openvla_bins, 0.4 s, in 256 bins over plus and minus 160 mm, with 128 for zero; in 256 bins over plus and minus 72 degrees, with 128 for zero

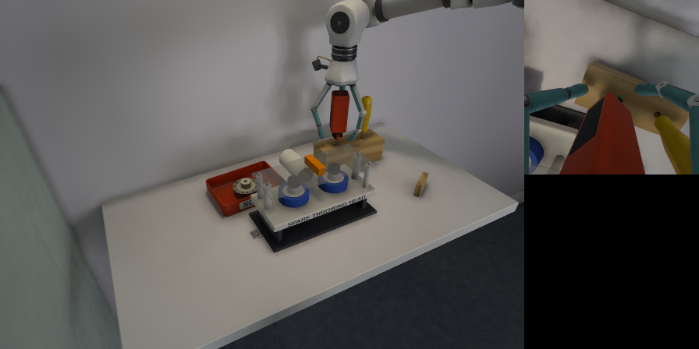R 207 -117 971, 4 82 58, 97 -18 17, 72, tips 0 -42 199, 36 22 200, -37 22 200. Base. Camera 586, -4 -81 -58

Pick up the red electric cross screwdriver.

130 140 135 132 146 140 105 128 128 128 128 128 128 128 128 128 128 128 128
